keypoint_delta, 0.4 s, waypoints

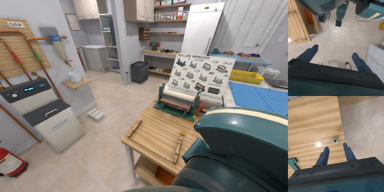R 666 414 257, 1 100 0, 87 -1 -50, 45. L -241 92 15, 0 100 0, -78 0 -62, 110. Base. Head -39 34. Camera 510, 0 57 82, 100 0 0

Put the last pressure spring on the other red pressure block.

R497576504501501497501501498 L500500500 B500500500
